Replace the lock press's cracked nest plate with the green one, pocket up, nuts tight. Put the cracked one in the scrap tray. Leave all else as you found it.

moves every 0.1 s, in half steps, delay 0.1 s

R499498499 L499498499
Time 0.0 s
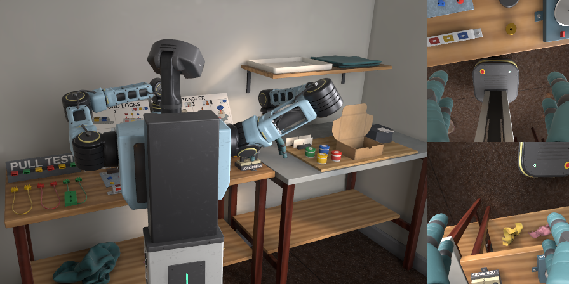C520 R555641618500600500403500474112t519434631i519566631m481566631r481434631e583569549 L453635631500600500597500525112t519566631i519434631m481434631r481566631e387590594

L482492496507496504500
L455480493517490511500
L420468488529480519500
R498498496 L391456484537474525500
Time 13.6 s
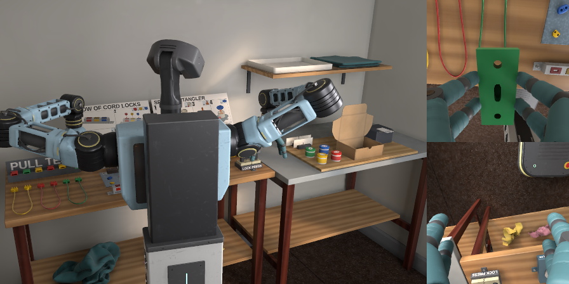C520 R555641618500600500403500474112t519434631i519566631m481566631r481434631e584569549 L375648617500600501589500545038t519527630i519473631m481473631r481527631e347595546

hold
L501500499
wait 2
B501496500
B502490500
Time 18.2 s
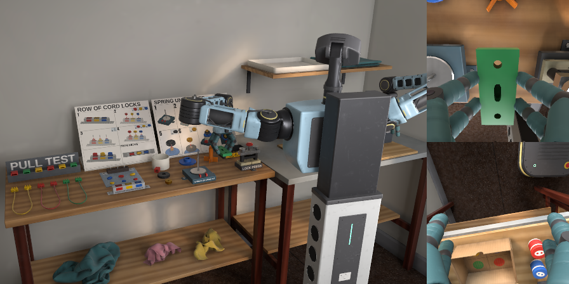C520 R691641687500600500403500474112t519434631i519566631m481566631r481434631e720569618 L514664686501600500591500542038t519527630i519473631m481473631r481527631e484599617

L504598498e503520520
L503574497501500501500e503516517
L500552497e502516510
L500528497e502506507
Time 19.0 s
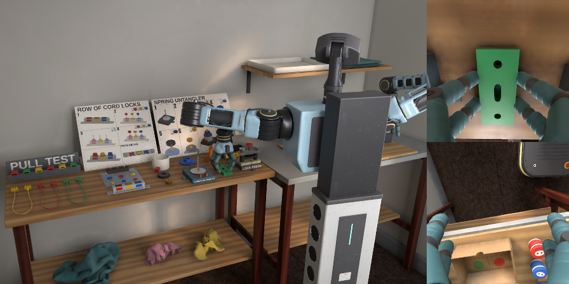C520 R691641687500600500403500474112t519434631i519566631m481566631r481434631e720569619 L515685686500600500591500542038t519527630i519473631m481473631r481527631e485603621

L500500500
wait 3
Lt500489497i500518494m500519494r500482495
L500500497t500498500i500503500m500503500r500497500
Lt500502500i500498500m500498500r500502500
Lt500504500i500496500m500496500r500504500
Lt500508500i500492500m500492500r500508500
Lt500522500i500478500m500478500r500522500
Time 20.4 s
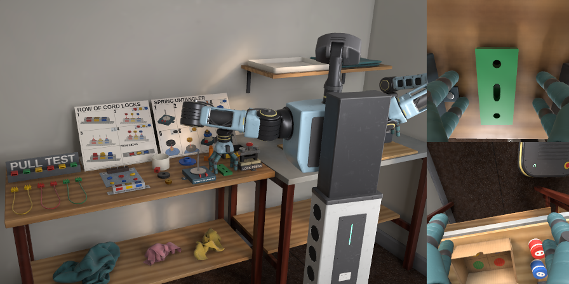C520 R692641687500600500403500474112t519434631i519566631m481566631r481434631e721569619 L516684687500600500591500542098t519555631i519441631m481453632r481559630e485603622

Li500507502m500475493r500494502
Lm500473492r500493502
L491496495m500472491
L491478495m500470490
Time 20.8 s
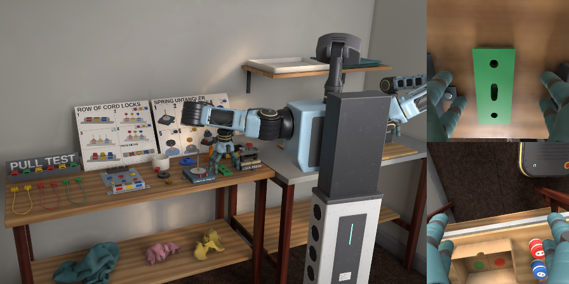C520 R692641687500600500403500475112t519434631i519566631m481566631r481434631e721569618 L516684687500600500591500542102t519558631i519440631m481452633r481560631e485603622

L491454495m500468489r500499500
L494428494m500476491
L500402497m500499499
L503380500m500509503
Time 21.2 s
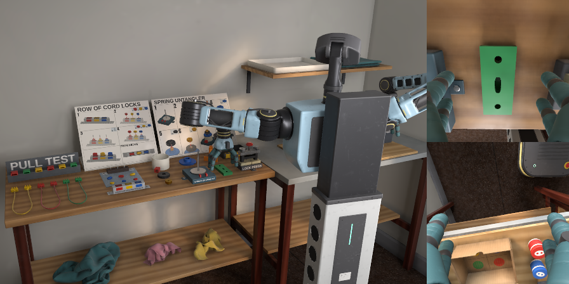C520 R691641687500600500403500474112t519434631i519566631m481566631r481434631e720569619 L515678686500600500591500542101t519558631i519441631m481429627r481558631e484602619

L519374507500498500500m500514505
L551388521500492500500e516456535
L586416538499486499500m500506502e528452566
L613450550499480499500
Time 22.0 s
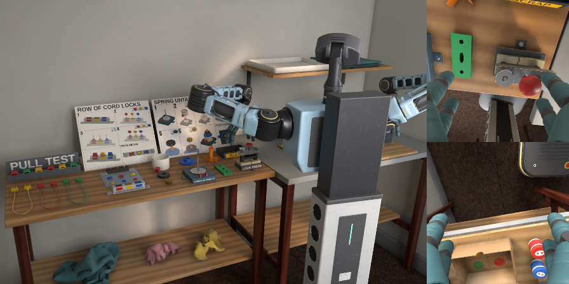C520 R691641687500600500403500474112t519434631i519566631m481566631r481434631e720569619 L537653696500600499584501554101t519558631i519441631m481441631r481558631e492591635

L530532509
L507522501
hold
hold
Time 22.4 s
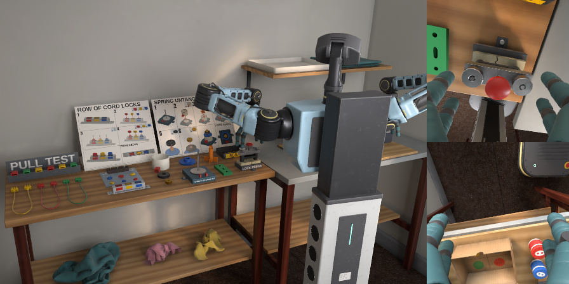C520 R692641687500600500403500474112t519434631i519566631m481566631r481434631e720569618 L545658700500600500582500558100t519558631i519441631m481442631r481558631e497592642

hold
hold
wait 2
L497500497
hold
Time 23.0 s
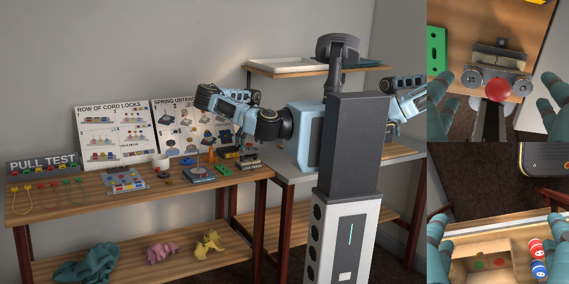C520 R691641687500600500403500474112t519434631i519566631m481566631r481434631e720569618 L545658700501600500582499558100t519558631i519441631m481442631r481558631e496592642

hold
hold
Lt500496500i500501500m500504500r500499500
Lt500485501m500511502
Lt500485501
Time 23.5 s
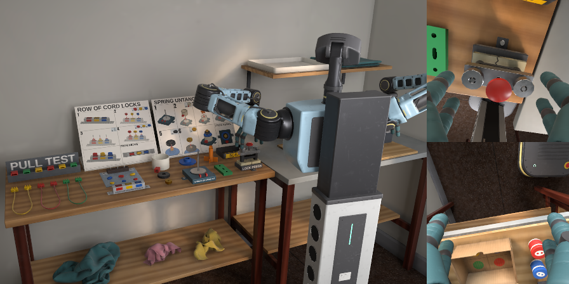C520 R691641687500600500403500474112t519434631i519566631m481566631r481434631e720569618 L545658700501600500582499558098t519556631i519442631m481444631r481557631e496592641

Lt500486500m500510501
Lt500492499
Lm500505499
Lm500505499
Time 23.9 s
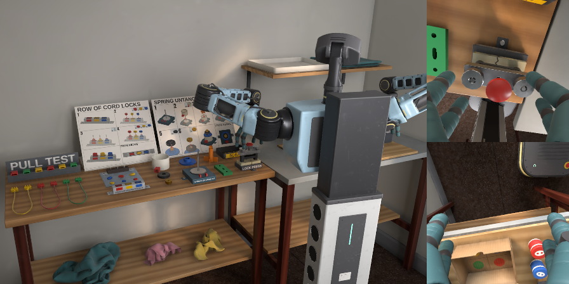C520 R691641687500600500403500474112t519434631i519566631m481566631r481434631e720569618 L545658700501600500582499558081t519539631i519442631m481454633r481557631e496592641

Lm500505499
Lm500505499
hold
hold
L501494499499546501500
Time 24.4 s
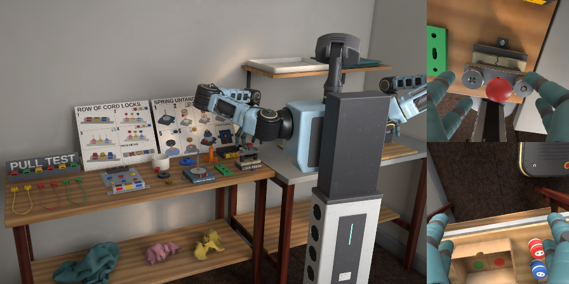C520 R691641687500600500403500474112t519434631i519566631m481566631r481434631e720569618 L545658700501600500582499558080t519538631i519442631m481460631r481557631e496592641

L501490499499594501500e504494504
L501490499499634501500
L499496499500646500500
L499502499500652500500
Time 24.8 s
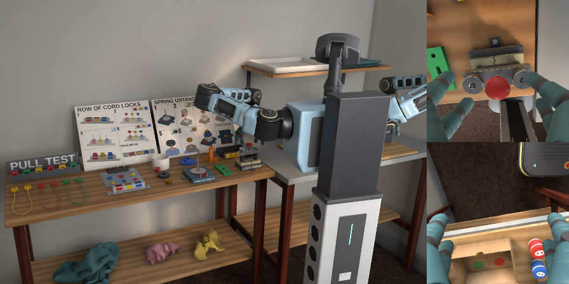C520 R691641687500600500403500474112t519434631i519566631m481566631r481434631e720569618 L545657700500600500598500520080t519538631i519442631m481461631r481557631e497591642

L499510499501644499500
L499526499500604500500
L499538499500550500500
L500532497500472500500e502506504
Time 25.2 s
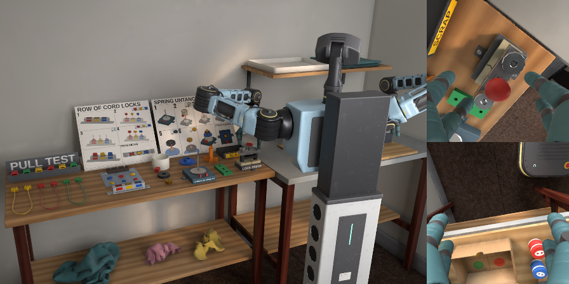C520 R691641687500600500403500474112t519434631i519566631m481566631r481434631e720569618 L545659700500600500582500442080t519538631i519442631m481461631r481557631e496594642

L500518497500408500500e501496501
L500506497500368500500e501488499
L499500499500352500500
L499500499501346501500t501491500m500513500
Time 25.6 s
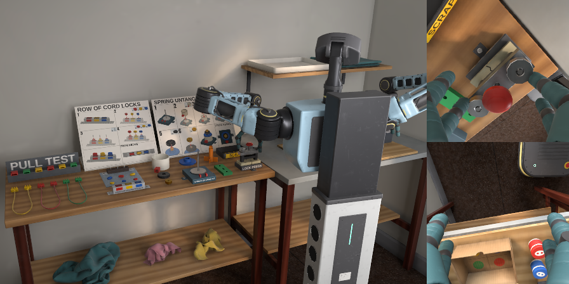C520 R691641687500600500403500474112t519434631i519566631m481566631r481434631e720569618 L546663700500600499596500472086t518545631i519442631m481453631r481557631e497595643

L497496500501352501500t502478500m500516501
L496480499501394501500t501476500
L497462497500450500500t500484500m501510501
L498460496500528500500t500493499m500506500
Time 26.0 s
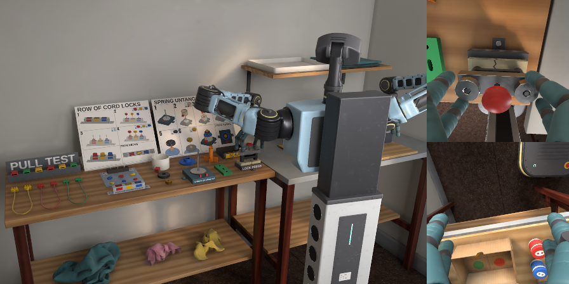C520 R692641688500600500403500474112t519434631i519566631m481566631r481434631e720569618 L545662700500600500586500551075t520534631i519442631m481458631r481557631e497594643

L500472497500590500500e498492496
L500488497500630500500
L500496500500646500500
L499502499500652500500
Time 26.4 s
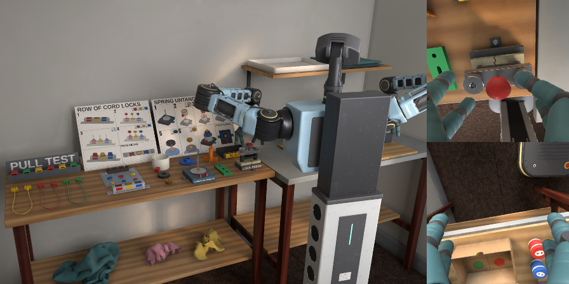C520 R692641687500600500403500474112t519434631i519566631m481566631r481434631e720569618 L545657700500600500598500520068t520527630i519442631m481463631r481557631e497592642

L499510499500644500500
L500526497500604500500e499510501
L500538497499550499500e500510503
L500534497500472500500
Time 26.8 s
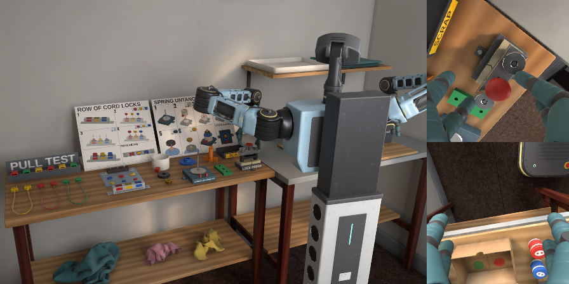C520 R691641687500600500403500474112t519434631i519566631m481566631r481434631e720569618 L545659700500600500582500442068t520527630i519442631m481464631r481557631e496595642

L499518499500408500500
L497510500500366500500
L497512503500350500500t501495500m500506500
L497514506499342501500t501491500m500510501e504494504
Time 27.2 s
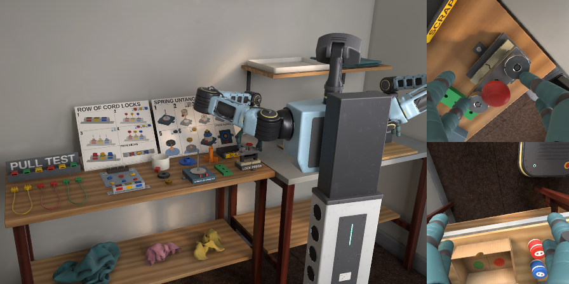C520 R692641687500600500403500474112t519434631i519566631m481566631r481434631e721569619 L546661699501600500596499471076t518535630i519442631m481454631r481557631e496595642

L494512506499348501500m500511501
L490496502499390501500t501489500
L489478497499446501500
L497466497499524501500m500505500
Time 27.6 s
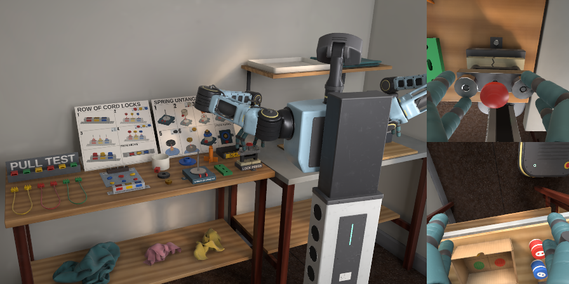C520 R692641687500600500403500474112t519434631i519566631m481566631r481434631e721569619 L546662700500600500587500550072t519531631i519442631m481460631r481557631e497594642

L503470494500588500500
L503486497500630500500
L499496499500646500500e500506503
L497504500500650500500m500501500
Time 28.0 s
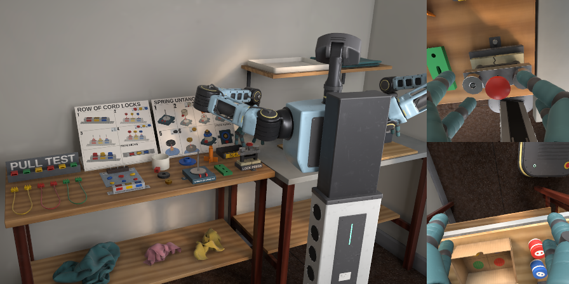C520 R692641687500600500403500474112t519434631i519566631m481566631r481434631e720569618 L546657700500600500598500520070t520529631i519442631m481465631r481557631e496593642

L499510499500644500500
L500524497500604500500
L500538497500550500500
L500532497500472500500e503508506
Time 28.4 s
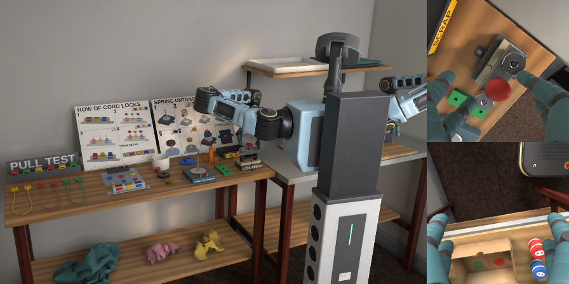C520 R691641687500600500403500474112t519434631i519566631m481566631r481434631e720568619 L545659700500600500582500442070t520529631i519442631m481465631r481557631e496595642

L500520497500410500500e501498501
L497510500501368501500e501490499
L497508500500348500500t500493499m502509500
L497506503500340500500m504517500
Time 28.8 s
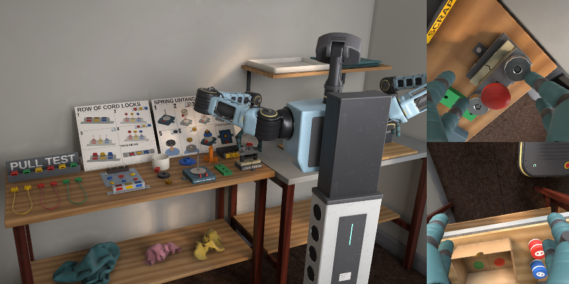C520 R692641687500600500403500474112t519434631i519566631m481566631r481434631e721568619 L546662699500600500595500470083t518541631i519442631m481452631r481557631e496595643

L494502506500346500500m505520500
L490484504501388501500t500481500m505517501
L490466499t499489500m506505500
L497464494t501496500m500507500
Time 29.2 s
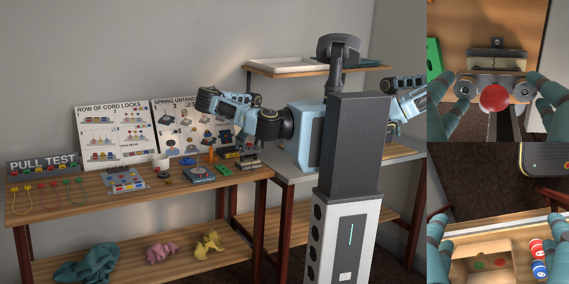C520 R692641688500600500403500474112t519434631i519566631m481566631r481434631e721569619 L546662700500600499586501550077t519535631i519442631m481460631r481557631e497595643

L501476496t501499500
L501490499500498500500
L500498500
hold
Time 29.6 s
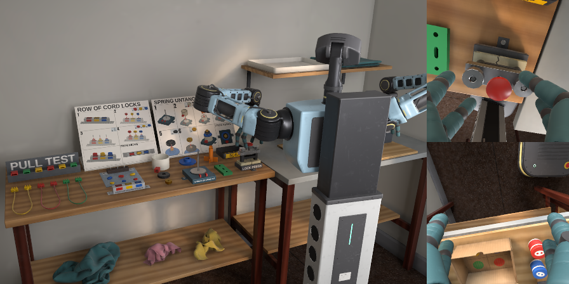C520 R692641687500600500403500474112t519434631i519566631m481566631r481434631e720569618 L545658700500600500581500558073t520532631i519442631m481465631r481557631e496593642

hold
L500496497501548499500
L499494499501598499500e499500499
L499496499501636499500
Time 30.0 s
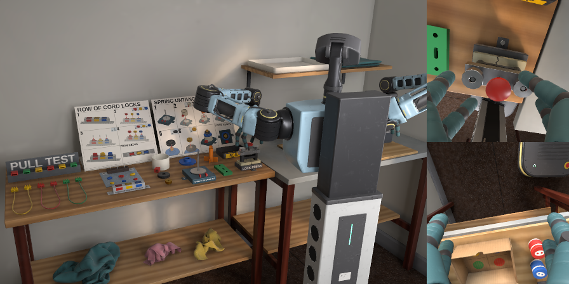C520 R691641687500600500403500474112t519434631i519566631m481566631r481434631e720569618 L545658700500600500584500554073t520531631i519442631m481466631r481557631e496593642

L499498499500648500500
L500502497500652500500
L500508497500644500500
L500526497500604500500e500510503
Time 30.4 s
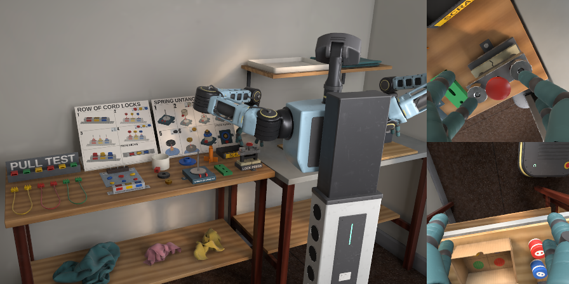C520 R691641687500600500403500474112t519434631i519566631m481566631r481434631e720569618 L545657700500600500597500476073t520531631i519442631m481466631r481557631e496594642

L500538500501550499500e500510503
L499534499500472500500
L499520499500408500500
L499508499500366500500
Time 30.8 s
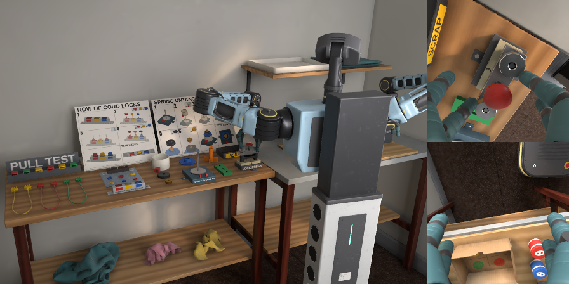C520 R692641687500600500403500474112t519434631i519566631m481566631r481434631e720569618 L545662700500600500580500440074t519533631i519442631m481466631r481557631e496596642

L500504500500350500500t501493500m501509500
L497504500500342500500t500486499m503517500e503496503
L494500500499348501500t500483500m505521501
L494482497499390501500t499486500m505520501
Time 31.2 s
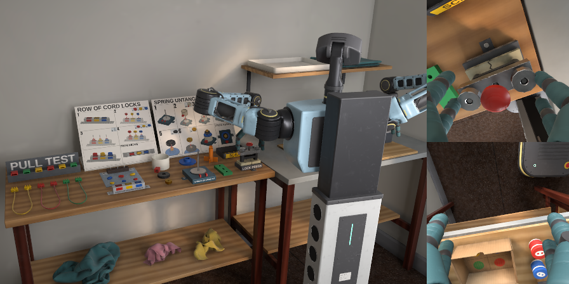C520 R692641687500600500403500474112t519434631i519566631m481566631r481434631e721569619 L546663700501600500599499513090t520549631i519442631m481446630r481557631e496596643

L498464496500448500500t499496500m507510500
L501460496500526500500t501498500m500509500
L501472499500588500500m500505500e501490499
L500486500500630500500e501500501
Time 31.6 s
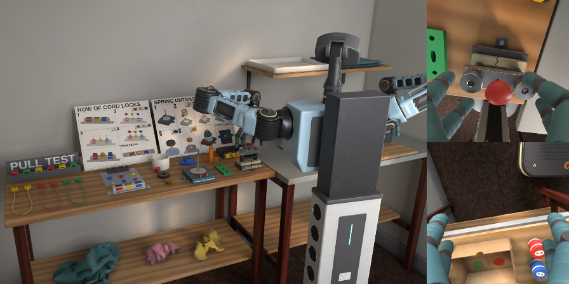C520 R691641687500600500403500474112t519434631i519566631m481566631r481434631e720568618 L545659700500600500586500552078t519536631i519442631m481462631r481557631e496594642

L499496499500646500500e500502500
L499502499500650500500
L498510496501644499500
L500526497501604499500
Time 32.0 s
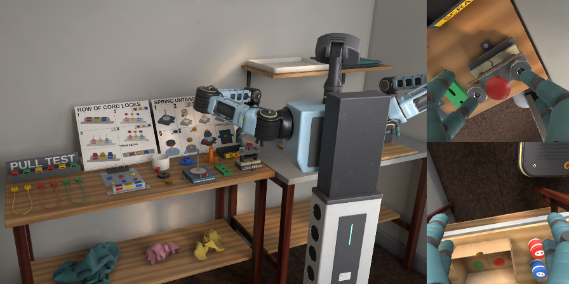C520 R691641687500600500403500474112t519434631i519566631m481566631r481434631e720569618 L545657700500600500597500476075t520534631i519442631m481467631r481557631e496594642

L500538497501550499500
L499534499500472500500
L499518499500408500500e501498501
L499506499500368500500
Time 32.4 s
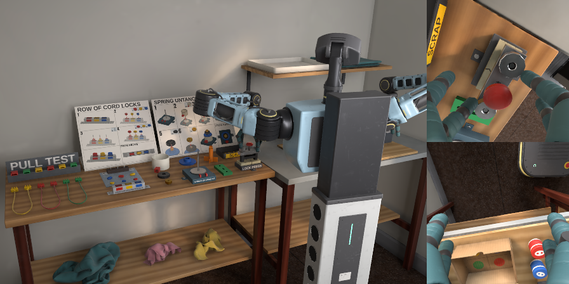C520 R691641687500600500403500474112t519434631i519566631m481566631r481434631e720569618 L545662700501600500580499441076t520534631i519442631m481466631r481557631e496598642

L499502499500350500500m501507500
L499502499500344500500m503516500
L496498499500350500500t500486500m504521500
L497480497500392500500t500488501m505521501
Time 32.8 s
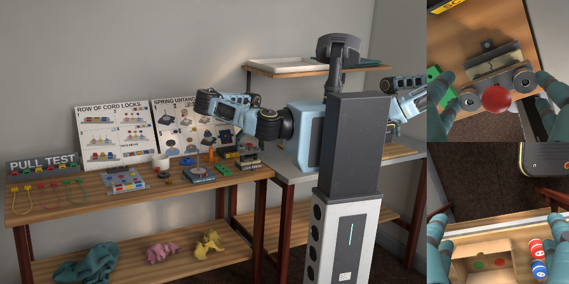C520 R692641687500600500403500474112t519434631i519566631m481566631r481434631e721569618 L546663700501600500599499515091t520549631i519442631m481447630r481557631e496597642

L500462497500450500500t499497500m506511500
L501460499500528500500t501496500m500507500e503484500
L501474499500590500500e501486499
L499488499500630500500t501496500
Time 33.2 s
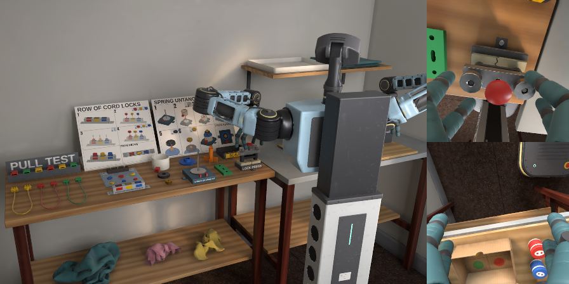C520 R691641687500600500403500474112t519434631i519566631m481566631r481434631e720569618 L545659700501600500585499552080t520538631i519442631m481464631r481557631e496595642

L497496497500646500500
L497502497500650500500
L500510497500644500500
L501526499500604500500
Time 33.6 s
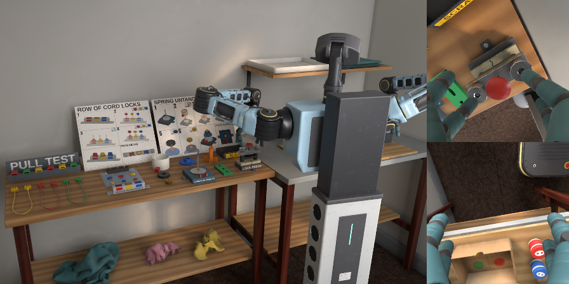C520 R691641687500600500403500474112t519434631i519566631m481566631r481434631e720569618 L545657700501600500597499476076t521534631i519442631m481467631r481557631e496595642

L500538497500550500500
L499532499501472499500e502510504
L499518499501410499500e500500500
L499506499500368500500e503494503
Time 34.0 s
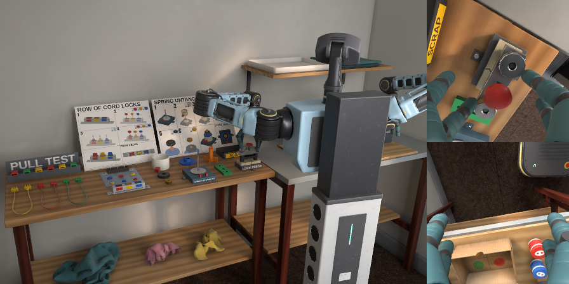C520 R692641687500600500403500474112t519434631i519566631m481566631r481434631e720569618 L545662700500600499580499441077t521535631i519442631m481466631r481557631e496598643

L499502499500350500500m501507500
L497502497499344501500t500489500m503515500
L497498497500350500500t500487500m504521500
L498480496500392500500t500490501m505522501
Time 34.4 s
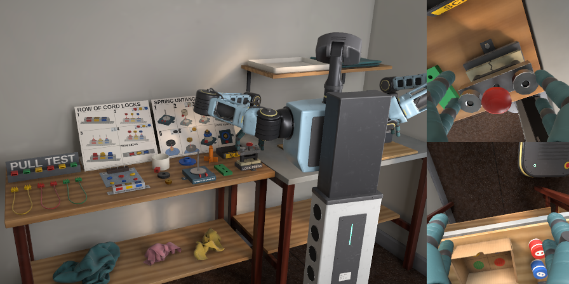C520 R692641688500600500403500474112t519434631i519566631m481566631r481434631e721568619 L546663701501600500599499514090t521548631i519442631m481447630r481557631e496597643

L501462496500440500500t500499500m506513500e501478496
L501464499t501496500m500507500
hold
L499492499
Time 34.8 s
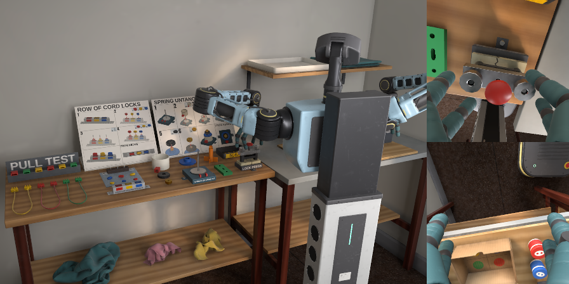C520 R691641687500600500403500474112t519434631i519566631m481566631r481434631e720569618 L545659700501600500581499558080t521539631i519442631m481465631r481557631e496595642

hold
hold
hold
L500496497500550500500
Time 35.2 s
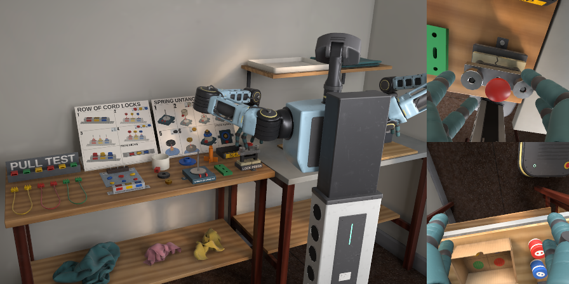C520 R691641687500600500403500474112t519434631i519566631m481566631r481434631e720569618 L545658700501600500581500559076t522534631i519442631m481466631r481557631e496594642

L500494497501598501500
L500494497501636501500
L500496497500648500500
L500502497500652500500e500508503
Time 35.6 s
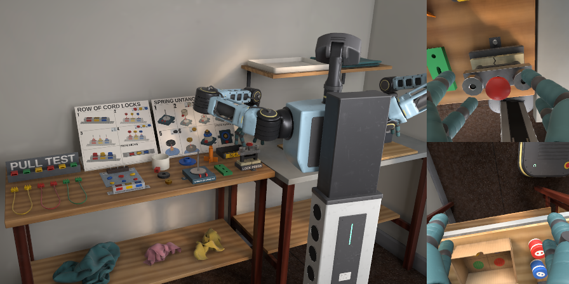C520 R692641687500600500403500474112t519434631i519566631m481566631r481434631e720569618 L545657700500600500598500519076t522534631i519442631m481466631r481557631e496595642

L499510499500644500500
L499526499500604500500
L499538499500550500500
L500534497500472500500
